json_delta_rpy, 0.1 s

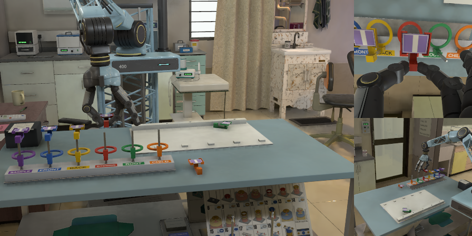R 852 -215 179, -1 4 -100, 11 99 3, 10, tips 0 -18 175, 30 96 176, 0 16 178, -30 95 176. Base. Camera 2092 -330 524, -93 26 -27, 27 96 -1

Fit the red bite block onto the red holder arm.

{"arm": {"position": {"x": -0.1, "y": -1.1, "z": -0.6}, "grip": 0.00}}
